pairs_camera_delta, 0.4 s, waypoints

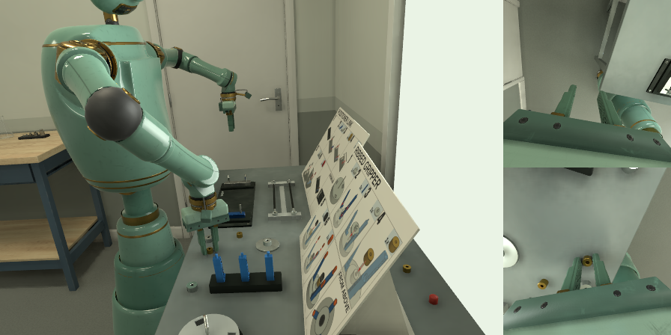R -110 211 913, 8 94 32, -90 20 -38, 22. L -88 -177 1536, 8 94 33, -4 34 -94, 40. Base. Camera 508, -8 -94 -33

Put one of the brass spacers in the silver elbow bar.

R: position x=-1 y=-6 z=-2 rotation rx=+0.0 ry=-0.5 rz=-0.2 grip=-22 | L: position x=-1 y=+0 z=-1 rotation rx=+0.0 ry=+0.0 rz=-0.1 | base forward=+0 left=+0 turn_left=+0.1
